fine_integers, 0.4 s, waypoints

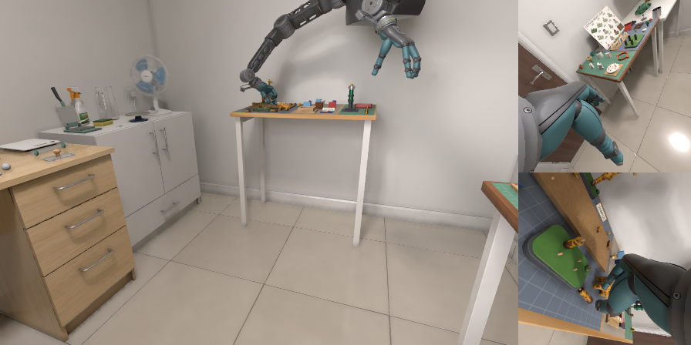R 317 -450 871, -38 45 -81, -81 -59 5, 13, tips 15 27 124, 15 66 126, 7 44 74, -10 40 66. L 272 409 1039, 7 -4 -100, 27 -96 6, 96, tips 15 12 123, 21 -106 124, 4 -106 125, -13 -107 122. Base. Camera 970 1143 1063, -30 -89 -34, -94 34 -3
31750,-44986,87095,-24688,12751,8392,1317,1506,2702,12400,1544,6645,12559,660,4392,7442,-1005,4039,6607,27161,40943,103892,30608,4272,1038,9600,1504,1196,12309,2112,-10564,12424,395,-10618,12530,-1256,-10692,12154,0,0,0

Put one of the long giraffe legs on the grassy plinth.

31258,-44205,86964,-23834,11158,9903,1377,1509,2686,12401,1532,6631,12554,656,4399,7459,-1005,4067,6539,27179,40940,103887,30604,4274,1041,9600,1502,1195,12310,2112,-10563,12425,395,-10616,12531,-1257,-10692,12153,1,11,-1
